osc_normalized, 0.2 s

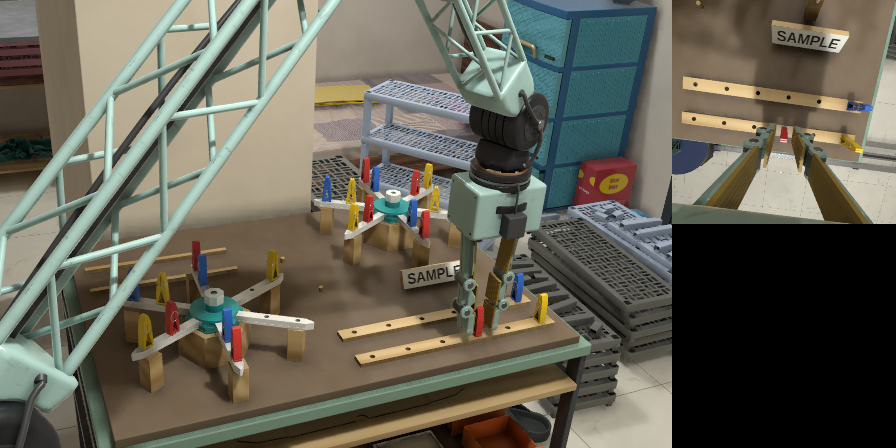R 349 -745 831, 0 0 -100, 0 -100 0, 32. Base. Camera -568 -77 1538, 82 -36 -45, -39 -92 5

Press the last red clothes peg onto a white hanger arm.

[-0.003, 0.002, -0.008, 0.005, 0.002, 0.000, 1.00, 0.000, 0.000, 0.000]
